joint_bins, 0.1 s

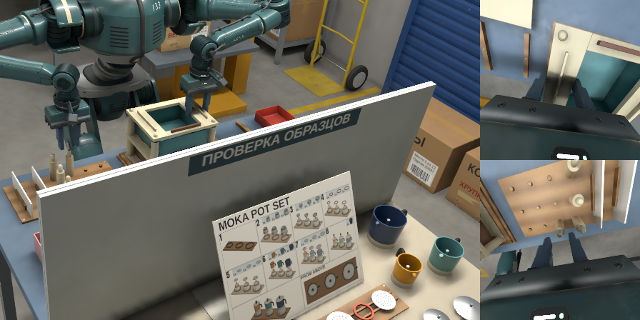R joints 75 81 -84 138 -98 86 -124, 295 -294 115, 0 0 -100, 1 -100 0, 34. L joints 106 32 -104 120 99 -79 85, 360 86 171, 1 0 -100, 0 -100 0, 49. Torso joints 358. Base. Camera 1571 -776 1067, -61 54 -58, 58 80 14

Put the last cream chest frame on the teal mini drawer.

128 128 128 128 128 128 128 78 127 128 127 128 127 129 128 96 128 128 128 128
